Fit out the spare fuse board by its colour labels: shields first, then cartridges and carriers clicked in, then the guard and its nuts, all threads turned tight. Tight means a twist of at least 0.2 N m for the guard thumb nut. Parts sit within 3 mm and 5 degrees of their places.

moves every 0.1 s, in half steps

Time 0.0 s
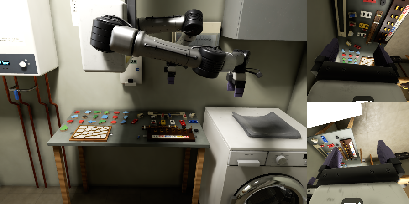C521 R608584503500600501499501400094e554533442 L535598599500600500500500400094e554501538

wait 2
R500500498 B500499502
R500500498500502500500 B500497504
R499500496 B500495505
R501500494500504500500 B500494507
R501500494 B500493509
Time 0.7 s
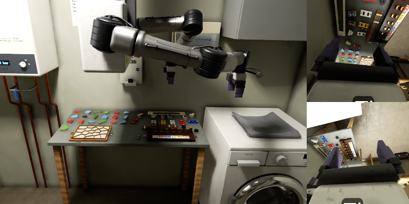C521 R608584503500600500499500400094e555533441 L533598599500600500501500400094e553501538

R501500496500504500500 B500492510
R501500494500504500500 B500491512
R500500492500506500500 B500490513
R500500492500506500500 B500488515
R502500489500506500500 B499487516
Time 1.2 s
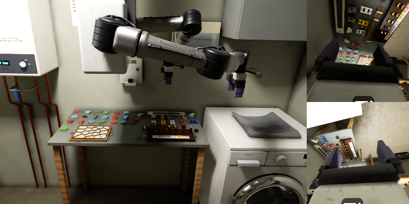C521 R608584503500600501499501400094e558533439 L529598597500600500505500400094e552501537

R502500487500506500500 B499487517
R502502489500508500500 B500486518
R506500489500508500500 B499485519
R504500487500508500500 B498484520
R502500487500508500500 B498484520
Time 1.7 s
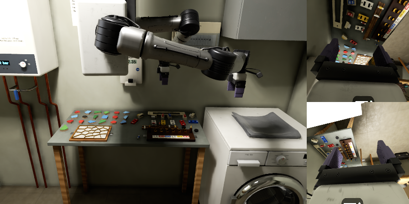C521 R608584503500600500499500400094e561533436 L522598595500600500512500401094e548501536

R506498489500508500500 B498484521
R506500489500508500500 B498483521
R506502489500508500500 B498483521
R508500486500510500500 B497483521
R508500486500510500500 B497483521
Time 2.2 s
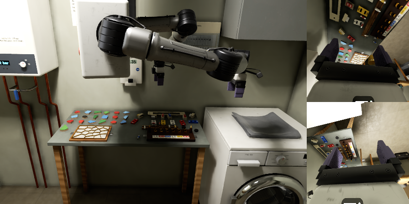C521 R608584503500600500499500400094e565533434 L513598590500600500520500402094e544501534

R506500489500508500500 B497484521
R508498488500508500500 B497484521
R506500491500508500500 B496485520
R510500488500508500500 B496485519
R508500488500506500500 B497486518
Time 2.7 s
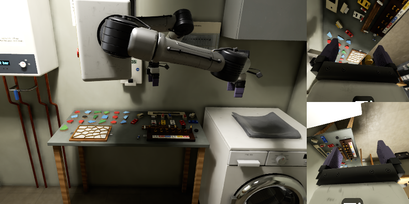C521 R608584503500600500499500400094e569533432 L504598586500600500528500404094e540501532

R510498490500506500500 B497487517
R508500490500506500500 B496488516
R506502491500506500500 B496489515
R507500493500506500500 B497490514
R507500495500504500500 B497491512
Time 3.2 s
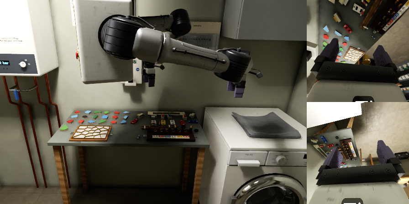C521 R608584503500600500499500400094e571533430 L497598582500600500533500406094e536501531

R507500495500504500500 B497492510
R505502493500504500500 B498493509
R505500495 B498495507
R504498497500502500500 B498496505
R500500498 B499497504
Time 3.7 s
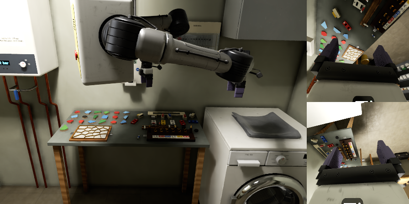C521 R608584503500600500499500400094e572533430 L493598580500600500536500407094e534501530

hold
hold
R500500500 B500500501
R502500498
R503500495500502500500 B500500502
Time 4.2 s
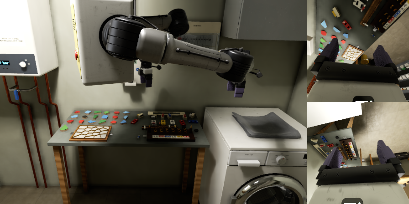C521 R608584503500600500499500400094e573533430 L493598580500600500537500407094e533501530

R502500491 B500500503
R502500491500502500500 B500500504
R502500489 B500500505
R502500489500502500500 B500500506
R504500487 B500500506
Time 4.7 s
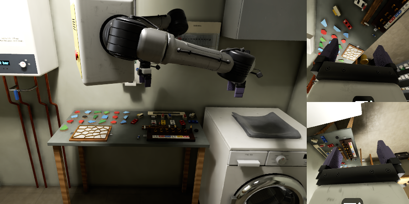C521 R608584503500600500499500400094e574533429 L491598580500600500538500408094e532501531

R503502485500504500500 B500500507
R504502481 B500500508
R504500481500504500500 B500500508
R506498480500504500500 B500500509
R508500478500504500500 B500500510
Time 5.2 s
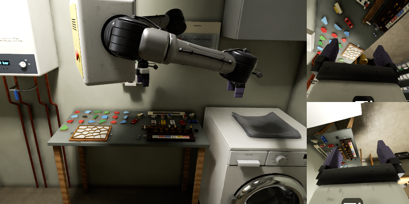C521 R608584503500600500499500400094e576533428 L487598581500600500541500409094e530501533

R506500477500504500500 B500500511
R505500475500504500500 B500500511
R507500474500504500500 B500500512
R509500472500506500500 B500500513
R508500470500506500500 B500500514
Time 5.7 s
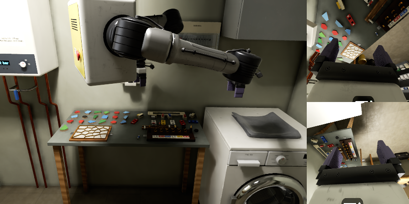C521 R608584503500600500499500400094e578533427 L482598582500600500544500410094e526501537

R508500470500506500500 B500500514
R508500468500506500500 B500500515
R510500466500506500500 B500500516
R509500464500506500500 B500500516
R509500464500506500500 B500500516
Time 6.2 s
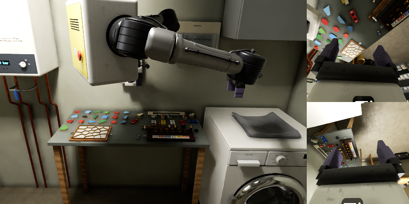C521 R608584503500600500499500400094e581533426 L475598584500600500550500413094e522501541

R511500463500508500500 B500500517
R513500461500508500500 B500500518
R510500459500508500500 B500500519
R510500457500508500500 B500500519
R510500457500508500500 B500500520
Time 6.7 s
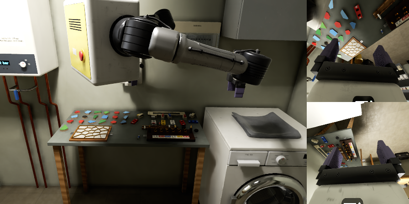C521 R608584503500600501498501400094e585533424 L466598585500600500556500417094e516501545

R512500457500508500500 B500500520
R512500455500508500500 B500500520
R513500453500508500500 B500500521
R513500453500508500500 B500500522
R511500453500508500500 B500500522
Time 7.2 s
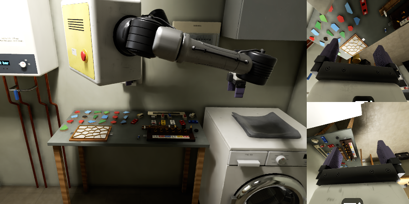C521 R608584503500600501499501400094e589533423 L457598586500600500561500421094e509501550

R513500451500510500500 B500500522
R513502449500510500500 B500500522
R513500449500508500500 B500500523
R513500449500508500500 B500500524
R514500448500510500500 B500500524
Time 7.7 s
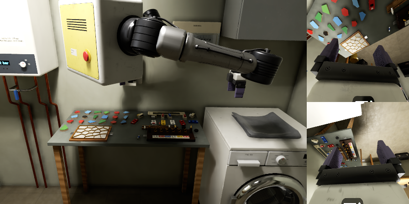C521 R608584502501600501499501400094e592532422 L446598586500600500568500427094e501501554

R514500448498510502500 B500500524
R514500448498510502500 B500500524
R514500446500510500500 B500500524
R514500444500510500500 B500500525
R514500444500510500500 B500500525
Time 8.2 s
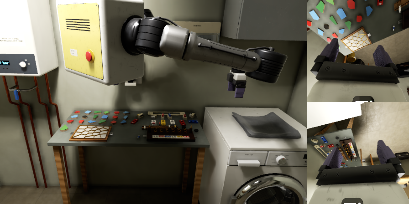C521 R608584502500600501498501400094e595531422 L435598585500600500574500433094e492501558

R514500446500510500500 B500500525
R514500444500510500500 B500500525
R514500444500510500500 B500500526
R514500444500510500500 B500500526
R516500444500510500500 B500500525
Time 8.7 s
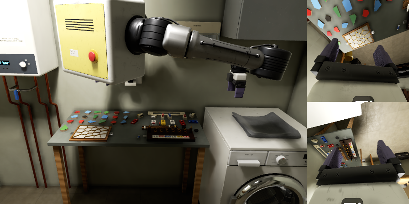C521 R608584503500600501499501400094e598528422 L421598582500600500581500441094e482501561

R515500442500510500500 B500500525
R513500442500512500500 B500500526
R514502444500512500500 B500500526
R516500444500510500500 B500500526
R515500442500510500500 B500500525
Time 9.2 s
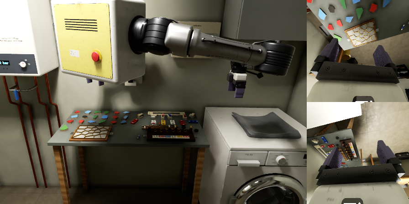C521 R608584502500600501498501400094e601525422 L409598578500600500586500449094e472501564

R514500444500510500500 B500500525
R514500444498510500500 B500500526
R514500444498510500500 B500500526
R514500444500510500500 B500500525
R514500444500510500500 B500500525
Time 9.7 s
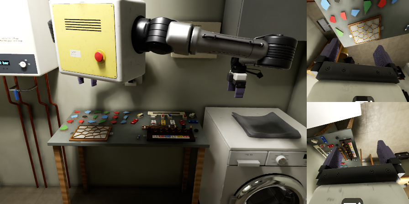C521 R608584502500600500499500400094e602520423 L399598574500600500590500457094e462501565

R514500444500510500500 B500500525
R514500446500510500500 B500500525
R514500446500510500500 B500500524
R514500446500510500500 B500500524
R514500446500510500500 B500500524
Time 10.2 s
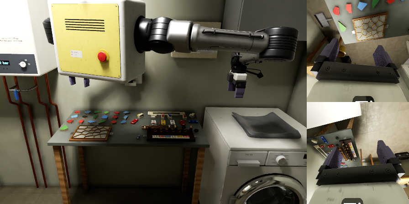C521 R608584502500600501498501400094e603514424 L388598568500600500594500466094e452501565

R513500449500510500500 B500500524
R513500449500508500500 B500500523
R513500449500508500500 B500500523
R513500451500510500500 B500500523
R513500453500510500500 B500500523
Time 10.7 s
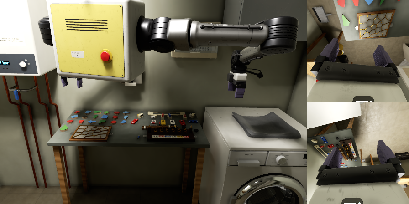C521 R608584502500600501498501400094e602507426 L378598562500600500597500475094e442501565

R513500453500508500500 B500500522
R513500453500508500500 B500500521
R511500453498508500500 B500500520
R510500455500508500500 B500500520
R510500457500508500500 B500500520
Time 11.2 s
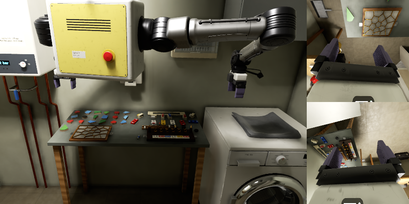C521 R608584502500600501499501400094e602501429 L370598555500600500598500483094e434501564

R512500457500508500500 B500500520
R512500457500508500500 B500500519
R510500459500508500500e488488470 B500500518
R509500462500508500500 B500500518
R509500464500508500500 B500500518
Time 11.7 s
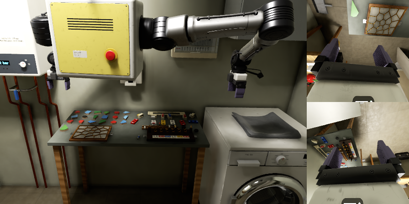C521 R608584502501600501498501400094e600496432 L363598549500600500599500490094e426500562

R509500464500506500500 B500500517
R509500464500506500500 B500500516
R508500466500506500500 B500500515
R508500468500506500500 B500500515
R508500470500506500500 B500500514
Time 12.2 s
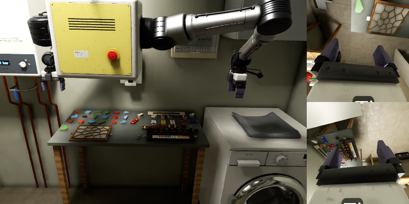C521 R608584502500600501498501400094e599492435 L358598544500600500600500496094e420501560

R508500470500506500500 B500500513
R509500472 B500500513
R507500474500504500500 B500500512
R506500477498506500500 B500500511
R506498477 B500500511
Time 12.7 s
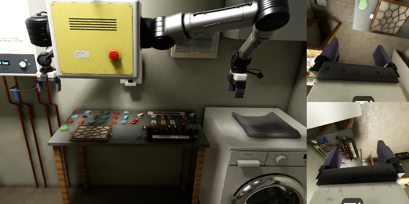C521 R608584502500600500498500400094e598489437 L354598539500600500600500500094e415501559

R506500478500504500500 B500500510
R506500480 B500500509
R506500480500504500500 B500500508
R505500483 B500500508
R503500485500502500500 B500500507
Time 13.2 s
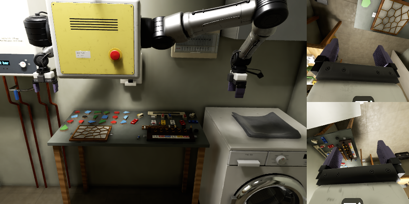C521 R609584502500600500498500400094e597487439 L352598536500600500600500503094e412501557

R504500487500502500500 B500500506
R504500489500502500500 B500500505
R502500489500502500500 B500500505
R502500491500502500500 B500500504
R501500494 B500500503
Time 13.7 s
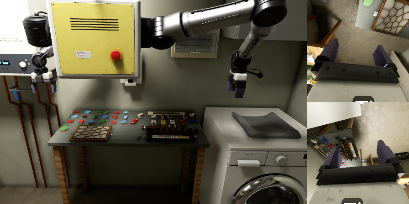C521 R608584502500600500499500400094e596486440 L350598534500600500600500506094e410501556

R501500496e497504493 B500500502
hold
R500500498
R500498500500502500500
hold
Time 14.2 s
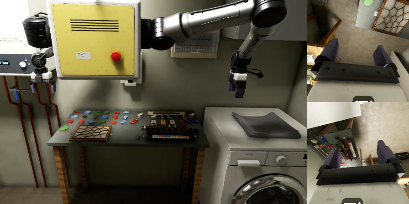C521 R608584502500600500498500400094e596486440 L350598533500600500600500506094e410501556

hold
hold
R500504500 L500504500
R500512500e500512500 L500510500e500512500
R500520500e500522498 L500520500e500520500
R500530500e500532498 L500530500e500530500
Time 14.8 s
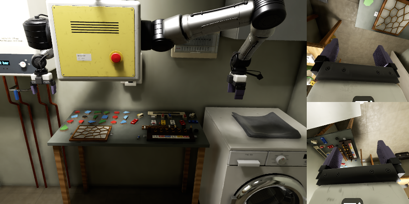C521 R608586502500600500498500400094e596489440 L350599533500600500600500506094e410503556

R500538500e500536500 L500538500e500538500
R500546500e501542504 L500546500e500546500
R500552500e503546504 L500552500e498552500
R500548500e503544504 L500548500e498548500
R500542500e500540502 L500542500e500542500
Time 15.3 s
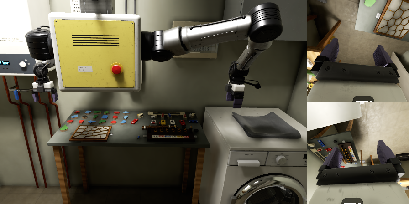C521 R608599502500600500498500400094e596500441 L350613533500600500600500506094e409515556

R500540500e500540500 L500540500e500540500
R500538500e500540498 L500538500e500538500
R500536500e500538498 L500536500e500536500
R500536500e500536498 L500536500e500536500
R500536500e500536500 L500536500e500536500
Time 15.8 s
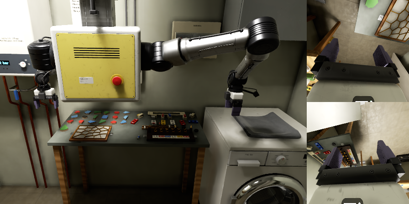C521 R608609502500600500498500400094e596510440 L350623533500600500600500506094e409526556

R500536500e500536500 L500536500e500538500
R500538500e500536502 L500538500e500538500
R500538500e500538500 L500538500e500538500
R500538500e500538500 L500538500e500538500
R500534500e498536498 L500534500e500534500
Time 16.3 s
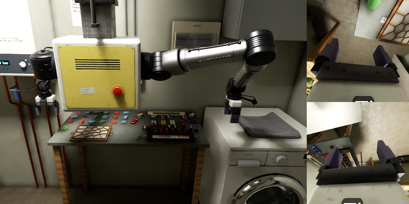C521 R608619502500600500498500400094e596520441 L350633533500600500600500506094e409536556

R500540500e500540500 L500540500e500540500
R500542500e500540500 L500540500e500542500
R500538500e500540498 L500538500e500538500
R500538500e500538498 L500538500e500538500
R500536500e500538500 L500538500e500538500
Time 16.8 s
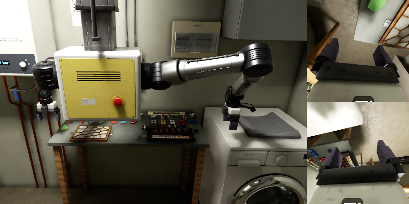C521 R608628502500600500498500400094e596531440 L350642533500600500600500506094e409546556

R500536500e500536500 L500536500e500536500
R500536500e500536500 L500536500e500536500
R500536500e500536500 L500536500e500536500
R500536500e500536500 L500536500e500536500
R500536500e500536500 L500536500e500536500
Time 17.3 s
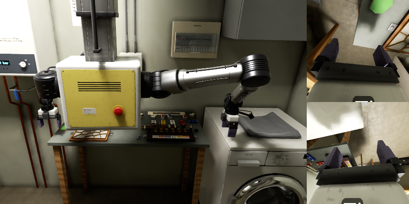C521 R608639502500600500498500400094e596541440 L350653533500600500600500506094e409556556

R500536500e500536500 L500536500e500536500
R500534500e498536498 L500534500e500534500
R500528500e495536493 L500526500e502528498
R500518500e497524494 L500516500
Re500510498 L500508500
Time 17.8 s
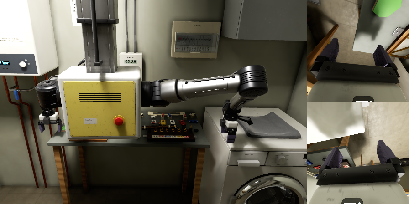C521 R608647502500600500498500400094e596550440 L350661533500600500600500506094e410564556

hold
R500502500
hold
hold
R490496520500500500484
R478494543500498500500
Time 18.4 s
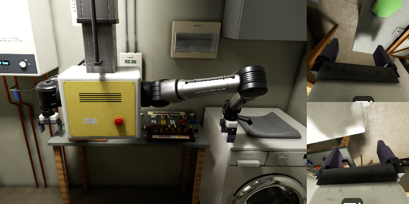C521 R608647502500600500498500400094e596550440 L350661533500600500600500506094e410564556

R462496566500496500500
R453500582500496500500
R450500591500494500500
R450500591500494500500e524548563
R450500589500496500500
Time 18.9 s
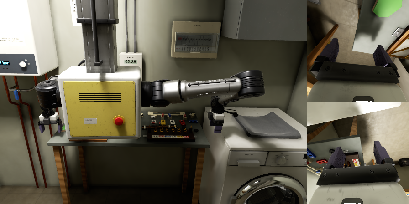C521 R596646525500600500502500400078e602558455 L350661533500600500600500506094e410564556

R448500591500496500500
R448502591500494500500
R448502591500494500500
R450500591500496500500
R450500591500496500500
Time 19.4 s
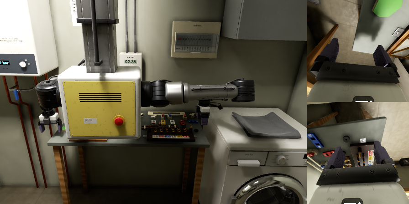C521 R583646546500600500506499400078e605572476 L350661533500600500600500506094e410564556

R450504591502494500500
R448508591502494500500
R450518587500496500500
R451528585500496500500
R455538582500496500500
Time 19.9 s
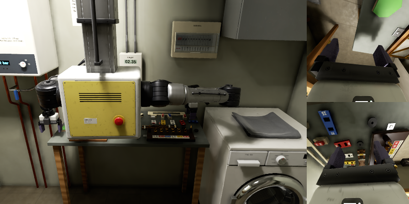C521 R568650573500600500511500401078e600587500 L350661533500600500600500506094e410564556

R458548577500496500500
R465556562502496500500
R475558541502496500500e472528546
R488552521
R496542509
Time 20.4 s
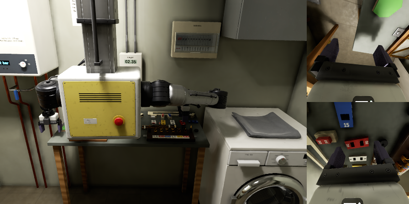C521 R560664587500600500514500401078e591597515 L350661533500600500600500506094e410564556

R498524502
hold
R502500500
hold
hold
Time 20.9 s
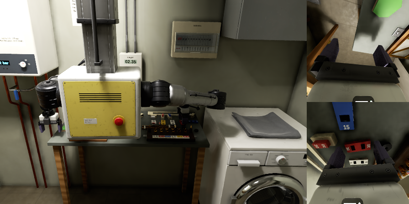C521 R560667587500600500514500401078e591598516 L350661533500600500600500506094e410564556

hold
R500512500
R500522500500502500500
R498524498
R498518498
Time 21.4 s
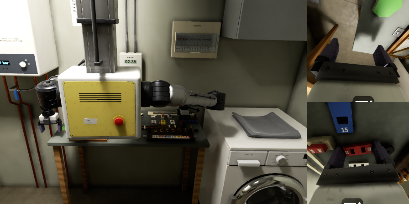C521 R559671587500600500513500401078e590599516 L350661533500600500600500506094e410564556

R500510500
hold
hold
R500500500500500500486
hold
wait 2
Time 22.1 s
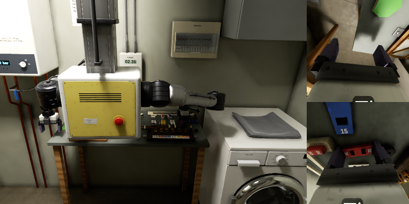C521 R560672587500600500513500401072e590600516 L350661533500600500600500506094e410564556

hold
hold
R500496500
R500476498
R499452494
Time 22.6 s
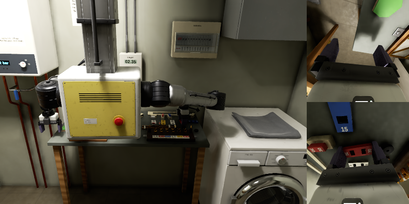C521 R559668587500600500513500401067e590599516 L350661533500600500600500506094e410564556

R500432478500502500500
R500430455500504500500
R498454427500506502500
R494482405498508502500
R494496395498510500500
